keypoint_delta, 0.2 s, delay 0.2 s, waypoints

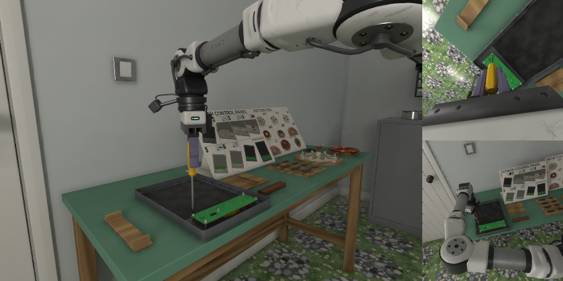R -45 137 547, 0 100 1, -20 -1 98, 19. Base. Camera 299, 0 16 99, 100 2 0

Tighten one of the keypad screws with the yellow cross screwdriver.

R499500503513500516488500483 B500500500
